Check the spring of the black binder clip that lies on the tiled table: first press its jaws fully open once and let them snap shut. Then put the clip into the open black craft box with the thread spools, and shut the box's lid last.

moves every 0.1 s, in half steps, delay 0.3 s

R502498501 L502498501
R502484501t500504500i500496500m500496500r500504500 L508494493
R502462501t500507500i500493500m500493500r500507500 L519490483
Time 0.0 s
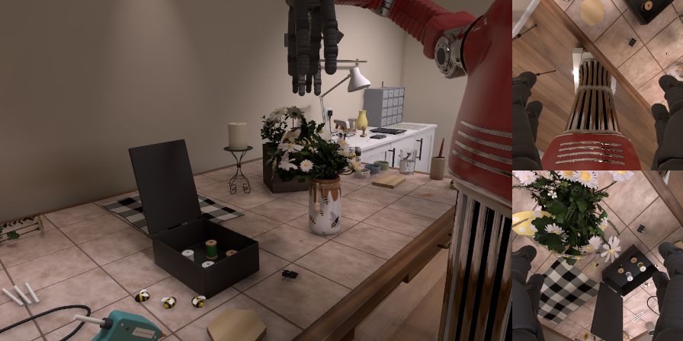C515 R531510477500600500501500400126t518426647i518574647m482574647r482426647e599448524 L521498389500600500499500600126t518574647i518426647m482426647r482574647e536452310

R501458498t500510500i500490500m500490500r500510500 L536480466
R504474497t500510500i500490500m500490500r500510500 L553472450
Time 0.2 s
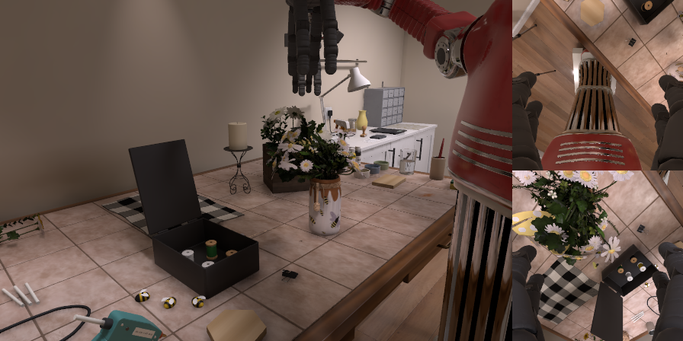C515 R531509477500600500501500400126t518427647i518573647m482573647r482427647e599448523 L522498389500600500499500600126t518574647i518426647m482426647r482574647e536451309

Rt500509500i500490500m500490500r500510500 L561466440
Rt500507500i500489500m500489500r500511500 L564466440
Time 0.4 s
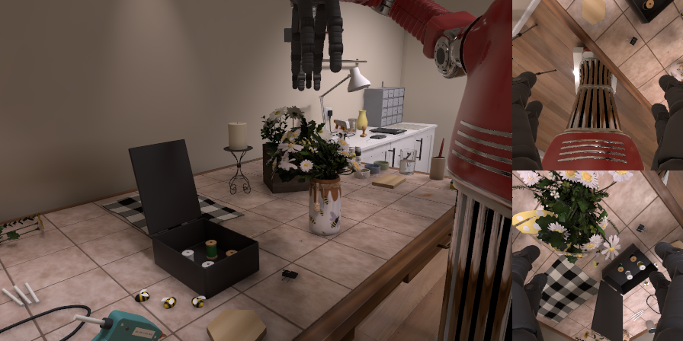C515 R531504477500600500501500400117t518433647i518567647m482567647r482433647e599446523 L525497386500600500500500600126t518574647i518426647m482426647r482574647e538451306

Rt500505500i500489500m500489500r500511500 L553470448
Rt500505500i500489500m500489500r500511500 L540478462
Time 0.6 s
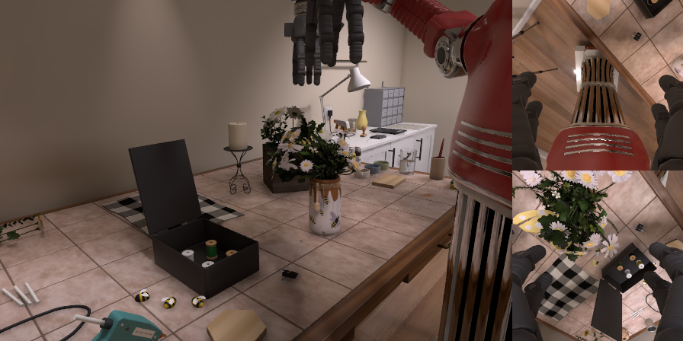C515 R531503477500600500501500400108t518438647i518562647m482562647r482438647e599446522 L529494381500600500499500600126t518574647i518426647m482426647r482574647e539450303

Rt500506500i500489500m500489500r500511500 L524486478
R500498500t500507500i500489500m500489500r500511500 L511494492
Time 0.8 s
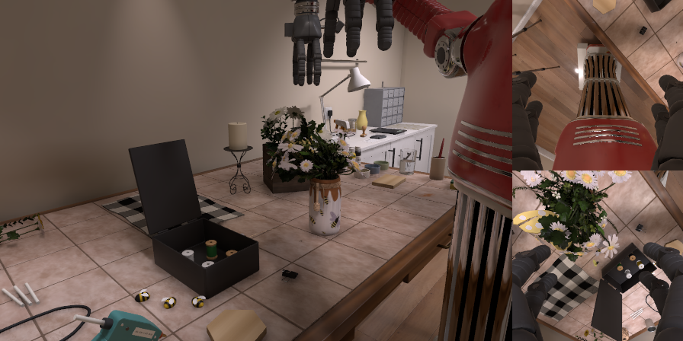C515 R531504477500600500501500400094t518443647i518554647m482554647r482446647e600446522 L537490374499600500499500600126t518574647i518426647m482426647r482574647e543448294

Rt500508500i500489500m500489500r500511500 L503498499
Rt500509500i500489500m500489500r500511500
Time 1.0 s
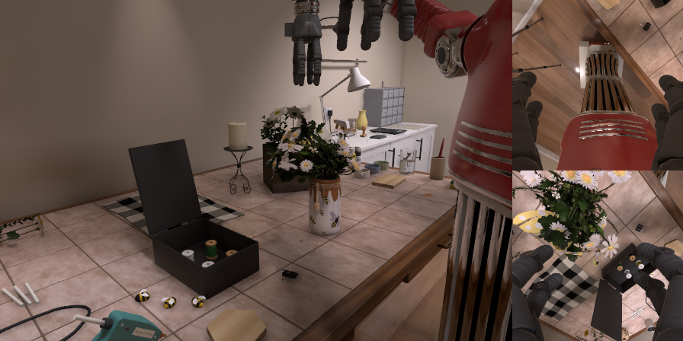C515 R531504477500600500501500400087t518446647i518549647m482549647r482451647e600446522 L539489371500600500500500600126t518574647i518426647m482426647r482574647e544448292

Rt500509500i500488500m500488500r500512500
Rt500509500i500488500m500488500r500512500
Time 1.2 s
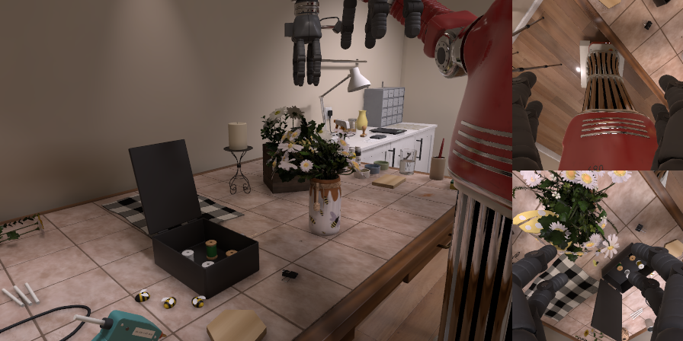C515 R531504477500600500501500400077t518450647i518543647m482543647r482457647e600446522 L540489371500600500500500600126t518574647i518426647m482426647r482574647e545447291

Rt500509500i500488500m500488500r500512500 L502496501
R502496501t500510500i500488500m500488500r500512500 L502494501
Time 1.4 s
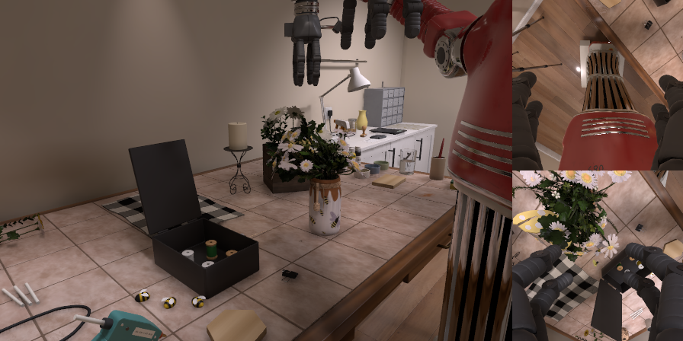C515 R531504477500600500501500400065t518456647i518536647m482536647r482464647e599446522 L540489371500600500499500600126t518574647i518426647m482426647r482574647e545448291

Rt500510500i500494500m500494500r500506500
Rt500511499i500495499m500495499r500505499
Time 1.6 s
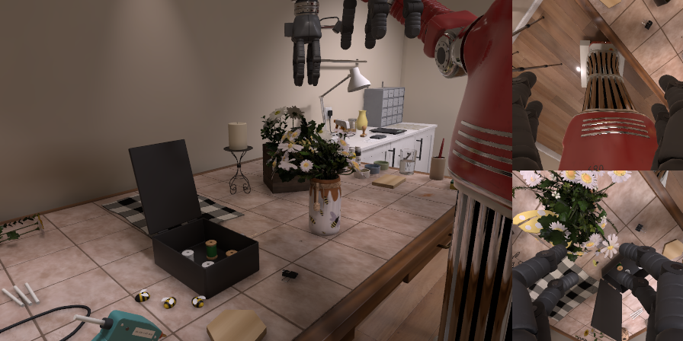C515 R531504477500600500501500400052t518461647i518529647m482529647r482471647e599446522 L540489371500600500499500600126t518574647i518426647m482426647r482574647e545448291

Rt500511499
Rt500506500
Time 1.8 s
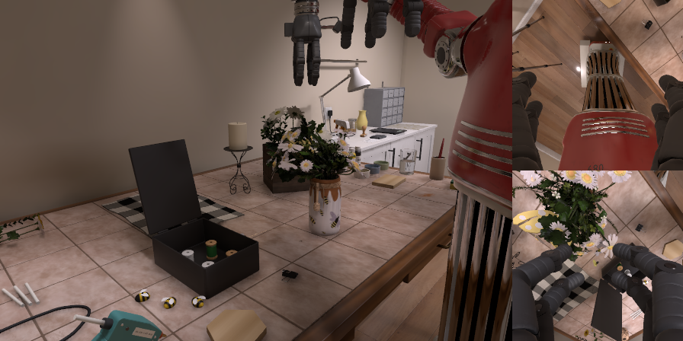C515 R531503477500600500501500400039t518467647i518523647m482523647r482477647e599446522 L540489371500600500499500600126t518574647i518426647m482426647r482574647e545447291

Rt500505500i500499500m500499500r500501500
Rt500502499i500495499m500495499r500505499
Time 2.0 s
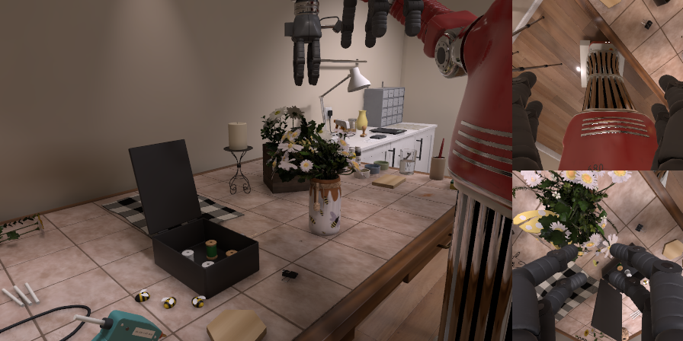C515 R531503477500600500501500400029t518475646i518520646m482520646r482480646e600446522 L540488371500600500499500600126t518574647i518426647m482426647r482574647e545447291

Rt500501500i500499500m500499500r500501500
R504498502t500503499i500496499m500496499r500504499
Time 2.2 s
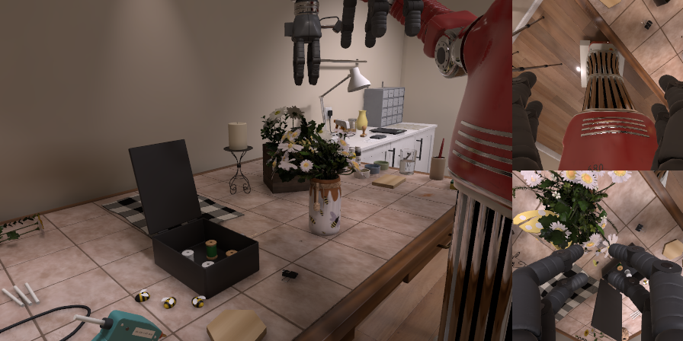C515 R531503477500600500501500400022t518480646i518518646m482518646r482482646e600446522 L540489371500600500499500600126t518574647i518426647m482426647r482574647e545447291

R505498503498500499500t500509498i500489496m500489496r500511496
R506498505496502498500t500499500i500501500m500501500r500499500
R508498506496502500500t500498501i500504501m500504501r500496501
R509500509494502499500
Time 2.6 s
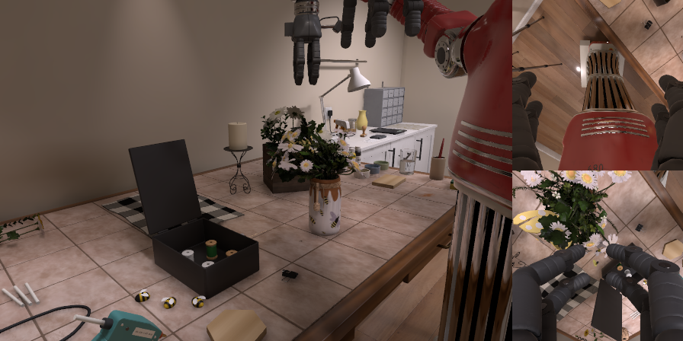C515 R531503477500600500501500400021t518480646i518517646m482517646r482483646e600446522 L540489371500600500499500600126t518574647i518426647m482426647r482574647e545447291

R513502510492502498500e515514510
R514502513491504496500i500502501m500502501r500498501e517514510
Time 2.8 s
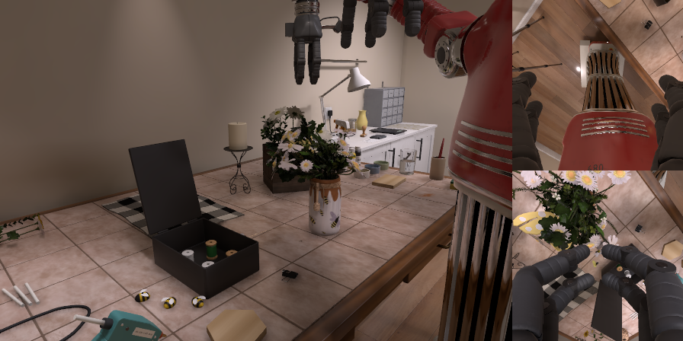C515 R532503477501600498500498400014t518483645i518513644m482513644r482487644e601448524 L540489371500600500499500600126t518574647i518426647m482426647r482574647e545447291

R516502512488504497500e518522513
R517506510486504496500e519528516
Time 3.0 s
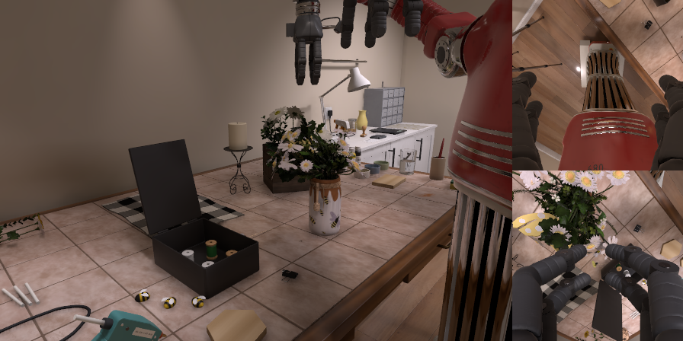C515 R533504478500600497500497400020t518481646i518517646m482517646r482483646e601449524 L540489371500600500499500600126t518574647i518426647m482426647r482574647e545447291

R519508511485502495500e519532516
R520508509483502494500e518538517
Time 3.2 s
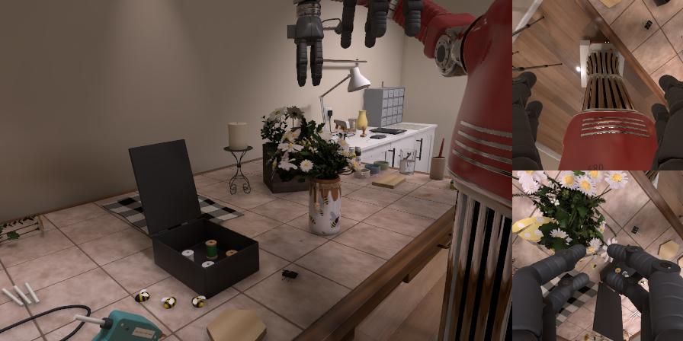C515 R534504479502600492498492400022t518481646i518519646m482519646r482481646e604452526 L540488371500600500499500600126t518574647i518426647m482426647r482574647e545447291

R520510505480500495500e518542517
R521512503480498495500e516544517
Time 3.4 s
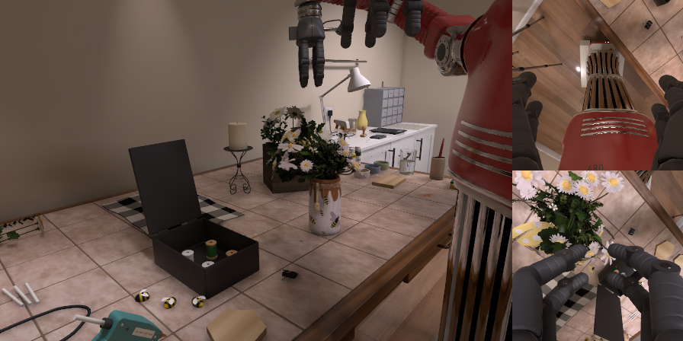C515 R536505480503599487496487401022t518481646i518519647m482519647r482481647e606455528 L540489371500600500499500600126t518574647i518426647m482426647r482574647e545447291

R520512500478498494500e512550517
R519512493477496493500e508554517
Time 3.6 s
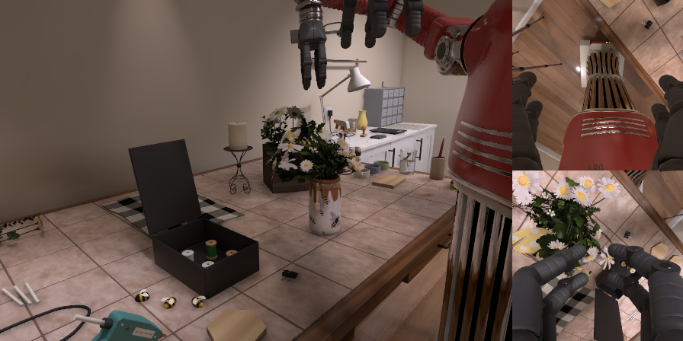C515 R538506481505598482496482402022t518481646i518519647m482519647r482481647e607457529 L540489371500600500499500600126t518574647i518426647m482426647r482574647e545447291

R517514488474494494500e504558515
R517516484472490493500e500560513
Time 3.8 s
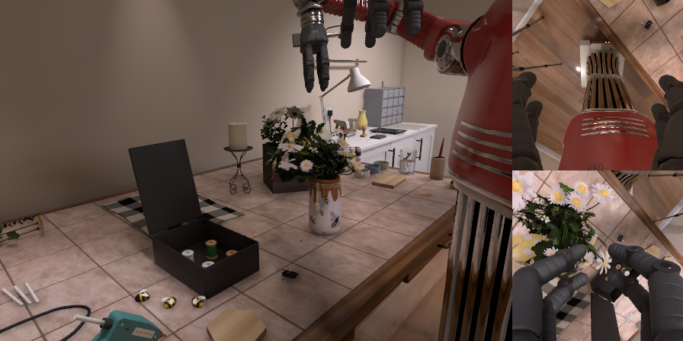C515 R540507481507597475496475403022t518481646i518519647m482519647r482481647e609462531 L540489371500600500499500600126t518574647i518426647m482426647r482574647e545447291

R514514480472488493500e495560511
R513514473472486493500e485564508
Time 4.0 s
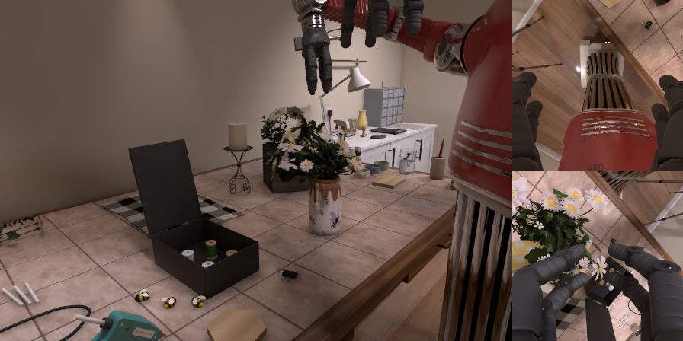C515 R541509480509594467496467406022t518481646i518519647m482519647r482481647e610468533 L540488371500600500500500600126t518574647i518426647m482426647r482574647e545447291

R510512469472484493500e480564506
R505510465474482494500e472566502
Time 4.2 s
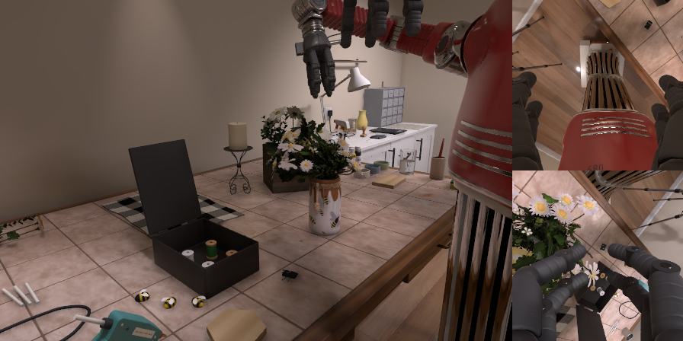C515 R544511478513589456499456410022t518481646i518519647m482519647r482481647e610477534 L540488371500600500499500600126t518574647i518426647m482426647r482574647e545447291

R501510461474480494500e463564498 Le500502500
R495508458475480497500e454558494
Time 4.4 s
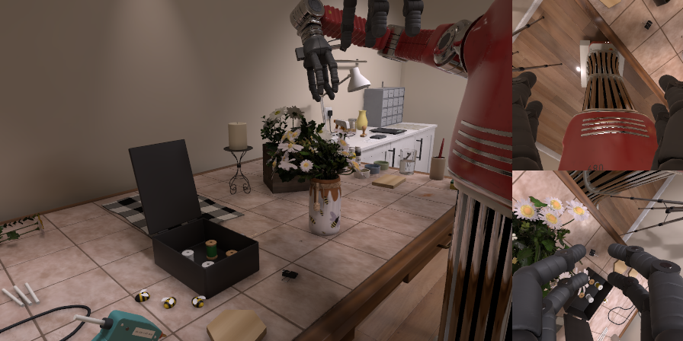C515 R545512476516585450502449414022t518481646i518519647m482519647r482481647e609481535 L540488371500600500499500600126t518574647i518426647m482426647r482574647e545447291

R489506453477478498500e447560490
R483506452482480496500e434552484
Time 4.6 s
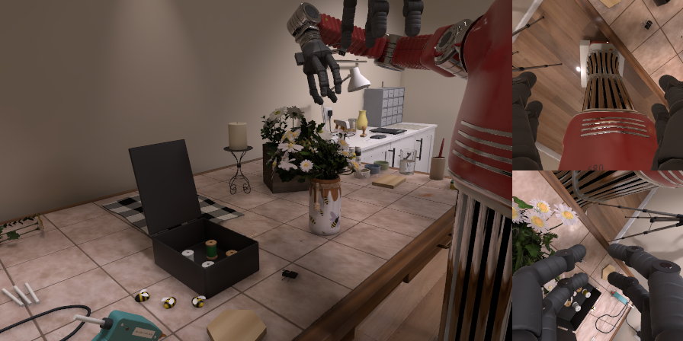C515 R545513472522579443506441420022t518481646i518519647m482519647r482481647e606487535 L540489371500600500499500600126t518574647i518426647m482426647r482574647e545447291

R477506451488482497500e432542481
R473504450492482498500e427534477
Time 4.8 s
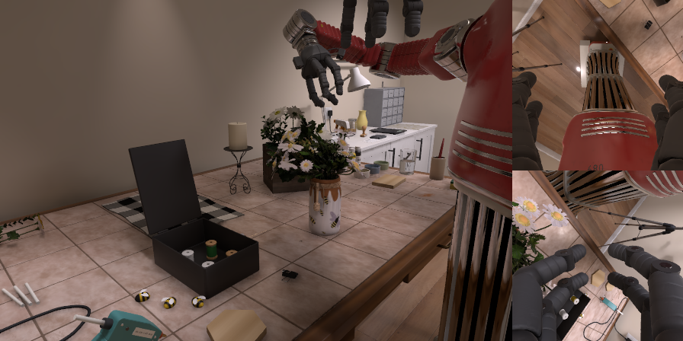C515 R545514466528572437512432428022t518481646i518519647m482519647r482481647e599496534 L540489371500600500499500600126t518574647i518426647m482426647r482574647e545447291

R470502446496482500500e420530469
R465502444500484500500e417520465
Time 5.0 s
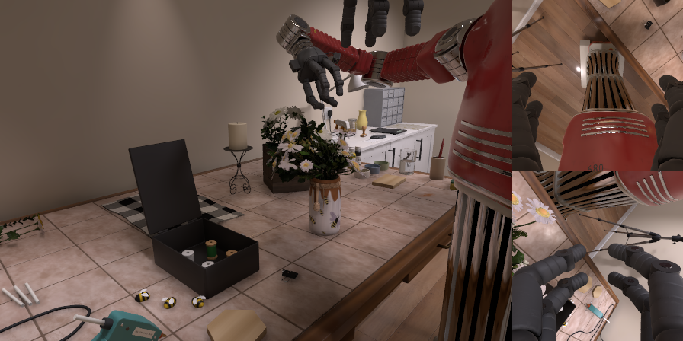C515 R543515463533569435515429432022t518481646i518519647m482519647r482481647e595499533 L540488371500600500499500600126t518574647i518426647m482426647r482574647e545447291

R462500440506484501500e416506462
R464498441510484502500e416496458
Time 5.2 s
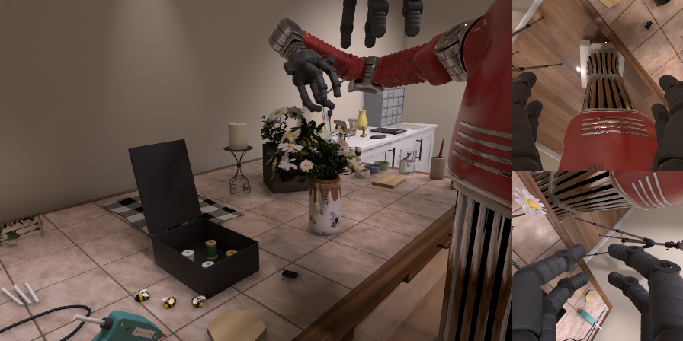C515 R540516456539566436520426435022t518481646i518519647m482519647r482481647e584504529 L540488371500600500499500600126t518574647i518426647m482426647r482574647e545447291

R467496438513484506500e419488455
R469494439514484507500e423478452
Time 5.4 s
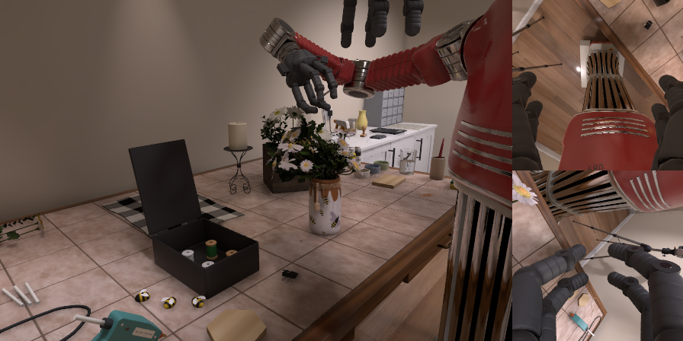C515 R537516452542566438523426436022t518481646i518519647m482519647r482481647e579505527 L540488371500600500499500600126t518574647i518426647m482426647r482574647e545447291

R471492440518484509500e425468449
R472490442520486509500e433458450
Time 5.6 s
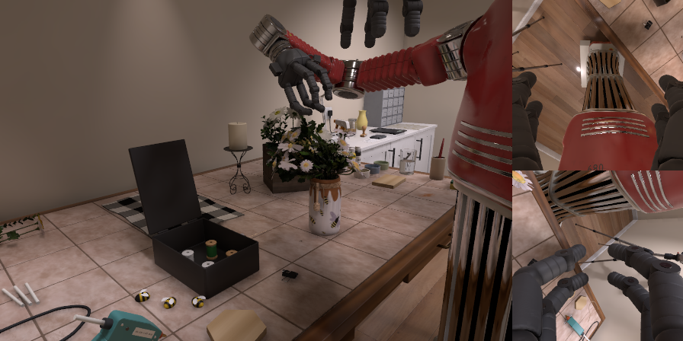C515 R533516446545569443527429435022t518481646i518519647m482519647r482481647e570505523 L540489371500600500499500600126t518574647i518426647m482426647r482574647e545447291

R475488446521486512500e438454449
R477486450523488513500e446450450
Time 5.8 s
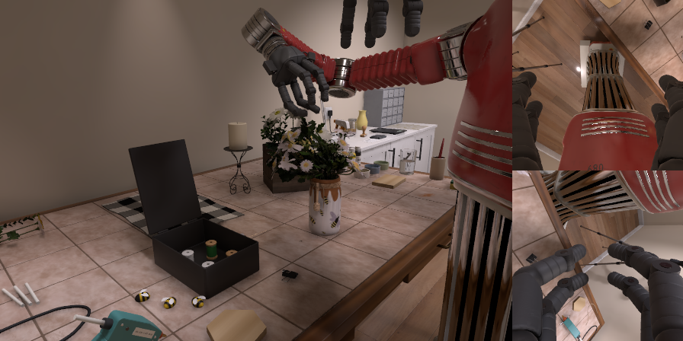C515 R530516439547572449532433434022t518481646i518519647m482519647r482481647e562503518 L540489371500600500499500600126t518574647i518426647m482426647r482574647e545447291

R478486454524488516500e450448447
R479486459525490516500e458442449 Le503498499
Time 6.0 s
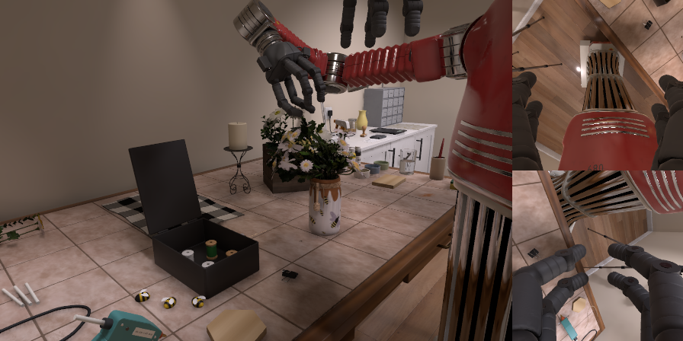C515 R526515432547578459540440430022t518481646i518519647m482519647r482481647e551496509 L540489371500600500499500600126t518574647i518426647m482426647r482574647e545447291

R480484464525490516500e464440450 Le503494499
R482482467525492516500e470440451
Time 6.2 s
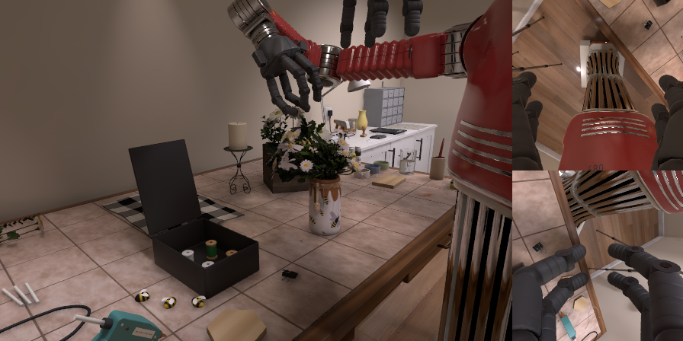C515 R524514429545582466544446428022t518481646i518519647m482519647r482481647e548493507 L540488371500600500499500600126t518574647i518426647m482426647r482574647e545447291

R482484472525492516500e475442450
R483482474524494516500e482438454
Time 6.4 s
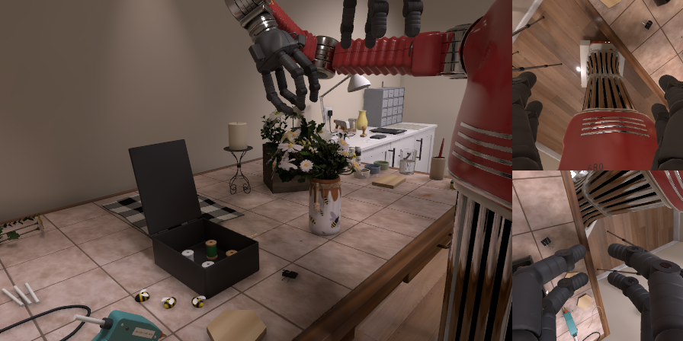C515 R521513424541589478551458425022t518481646i518519647m482519647r482481647e542484498 L540488371500600500499500600126t518574647i518426647m482426647r482574647e545447291

R482482478523496517500e488440459
R484482482521496517500e492446461
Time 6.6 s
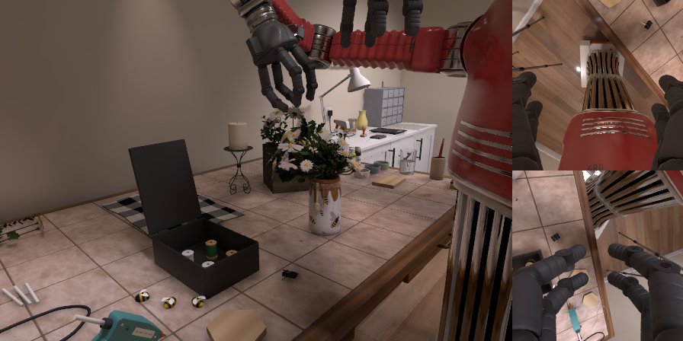C515 R519512421536592487556468423022t518481646i518519647m482519647r482481647e539479493 L540489371500600500499500600126t518574647i518426647m482426647r482574647e545447291

R486480487521496517500e494452462
R487482490520498514500e497456465
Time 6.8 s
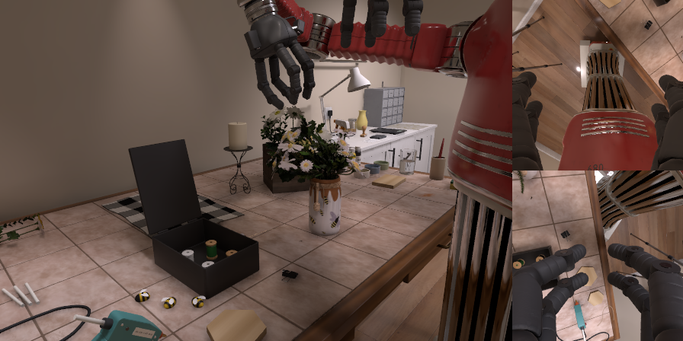C515 R517511419532594494558475423022t518481646i518519647m482519647r482481647e538475491 L540488371500600500499500600126t518574647i518426647m482426647r482574647e545447291

R488484492518500513500e499460469
R488482492514498513500e501464474
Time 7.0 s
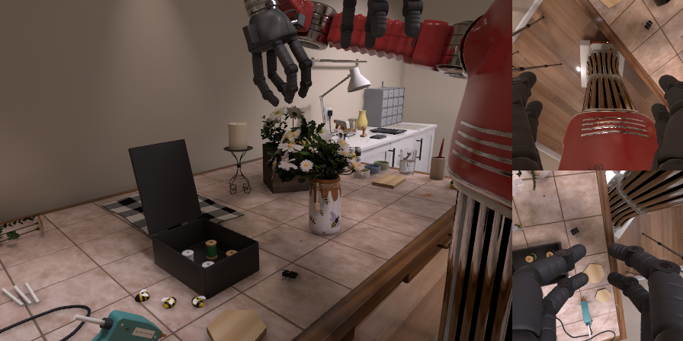C515 R515509417527596502560485422022t518481646i518519647m482519647r482481647e537469487 L540489371500600500499500600126t518574647i518426647m482426647r482574647e545447291

R492484494512498512500e500470476
R493486497511500510500e501474478
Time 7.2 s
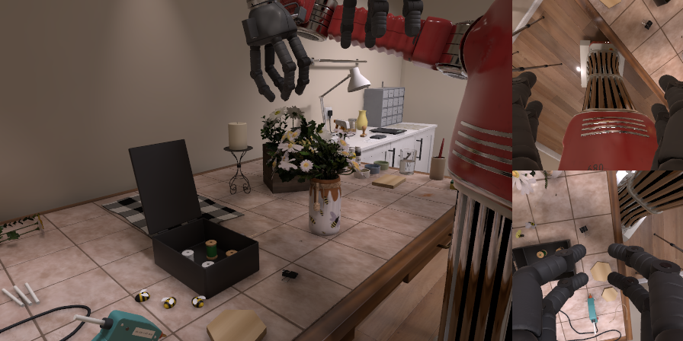C515 R513508416522597509562494422022t518481646i518519647m482519647r482481647e537465483 L540489371500600500499500600126t518574647i518426647m482426647r482574647e545447291

R495488497510500507500e501480483
R496490498508500506500e502482486
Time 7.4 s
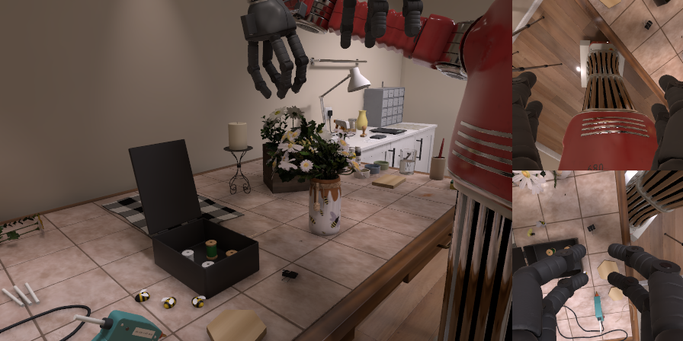C515 R511506416516597516562502422022t518481646i518519647m482519647r482481647e537459479 L540488371500600500499500600126t518574647i518426647m482426647r482574647e545447291

R499492497505500504500
hold
